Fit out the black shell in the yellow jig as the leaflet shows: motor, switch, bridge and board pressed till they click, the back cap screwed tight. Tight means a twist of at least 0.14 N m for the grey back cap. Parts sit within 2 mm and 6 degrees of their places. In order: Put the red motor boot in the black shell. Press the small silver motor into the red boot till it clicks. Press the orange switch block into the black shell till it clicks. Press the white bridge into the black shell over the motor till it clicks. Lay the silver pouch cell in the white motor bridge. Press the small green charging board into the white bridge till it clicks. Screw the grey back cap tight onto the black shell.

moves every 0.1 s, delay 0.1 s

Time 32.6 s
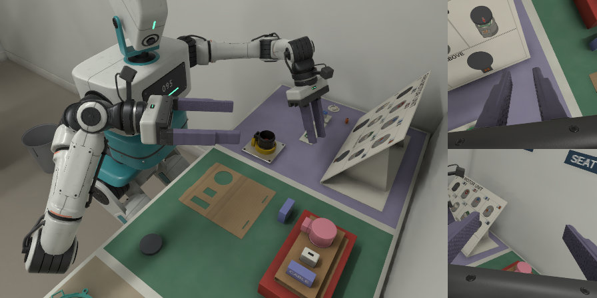C543 R508592372600507504506481402128e412646331 L573650423529589466423500436032e545619515

L510503525503497503500
L515505537505496505500
L519506544506495506500
L521507549506495507500
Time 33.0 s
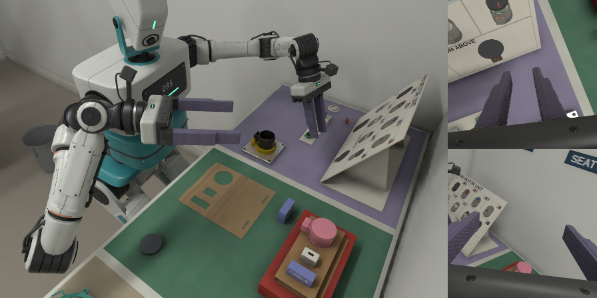C543 R508592371600507504506481402128e412646331 L578651435525593472426499432036e544619522

L521507552507495508500
L521506552507494508500
L521506551507494507500
L521507552507494507500
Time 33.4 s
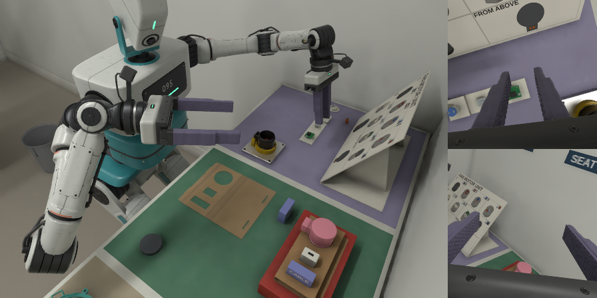C543 R508592371600507504506481402128e412646331 L587654458516597482433498426036e543619530

L521506552507494504500
L521504551505493489500
L520503549502493475500
L517509544502494480500
